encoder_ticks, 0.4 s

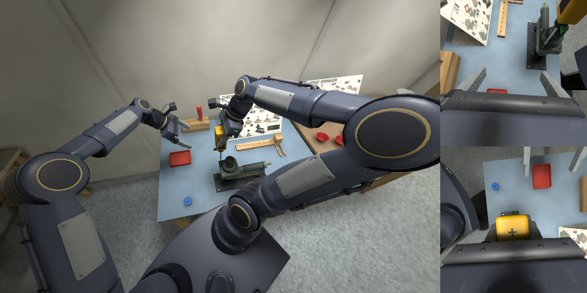R joints -1 -15 -18 117 0 66 -80, 313 -288 1144, 20 36 -91, 87 -49 0, 42. L joints -27 63 16 57 10 68 -85, 463 -227 1077, -32 -56 -76, -87 49 0, 110. Torso joints 584. Base. Head -41 53. Camera 29 -50 1590, 46 -39 -80, -65 -76 0
2041,1879,1847,3381,2051,2805,1140,42,1737,2770,2226,2694,2166,2818,1077,110,584,0,0,2048,1587,2651

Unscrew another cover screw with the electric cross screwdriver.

2033,1798,1908,3446,2036,2817,1217,32,1738,2769,2226,2696,2166,2816,1077,110,585,0,0,2048,1587,2651
